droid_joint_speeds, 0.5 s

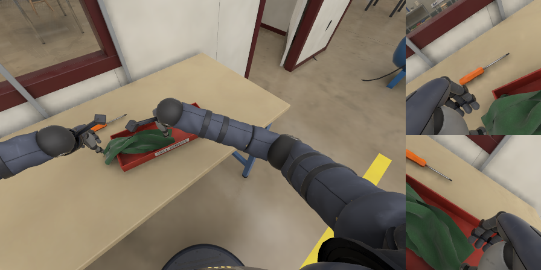R joints 53 9 -66 91 21 -80 52, 569 63 71, 5 2 -100, 96 27 5, 32, tips 15 23 124, 21 70 125, 4 70 125, -12 70 122, -27 73 109. L joints 73 64 -94 115 33 -66 98, 539 291 66, 11 -13 -99, -89 -46 -3, 29, tips 15 -25 124, 21 -68 125, 4 -70 125, -12 -70 122, -28 -72 109. Torso joints 682. Base. Camera 124 -12 586, 61 -10 -79, -16 -99 0

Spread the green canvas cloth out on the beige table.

[0.12, -0.03, 0.05, -0.24, 0.27, 0.26, -0.41, 0.67, 0.000, 0.000, 0.000, 0.000, 0.000, 0.000, 0.000, 0.000, 0.000, 0.000, 0.000, 0.000, 0.000, 0.000, 0.000, -0.07, -0.02, 0.03, -0.03, -0.04, 0.04, 0.18, 0.69, 0.000, 0.000, 0.000, 0.000, 0.000, 0.000, 0.000, 0.000, 0.000, 0.000, 0.000, 0.000, 0.000, 0.000, 0.000, 0.000, 0.000, 0.000, 0.000]
